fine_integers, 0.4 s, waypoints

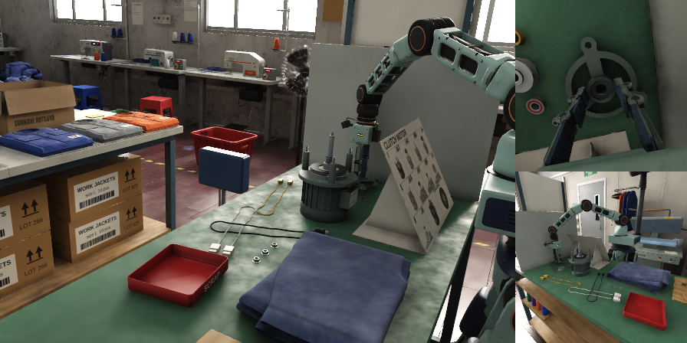R 508 -415 42, 0 0 -100, -1 -100 0, 47. Base. Camera 64 1067 520, 48 -82 -31, -86 -51 5
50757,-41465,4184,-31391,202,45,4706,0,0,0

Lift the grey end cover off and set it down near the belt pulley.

50749,-41426,3316,-31416,202,11,3771,1,17,1
